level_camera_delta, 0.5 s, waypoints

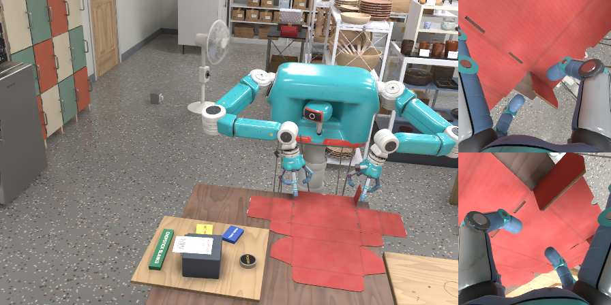R 294 850 1462, 26 97 -3, 95 -26 -17, 42, tips 0 -28 111, 96 0 108, 0 28 111, -91 0 113. L 522 845 1433, -27 96 5, -94 -28 18, 42, tips 0 27 112, 95 0 110, 0 -28 111, -96 0 108. Base. Camera 940, 2 45 90, 100 -4 0

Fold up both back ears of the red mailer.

R424530368501501507501t500500500i500500500m500499500r496500497 L519524366500501493501t500499500i501500499m500500501r500500500
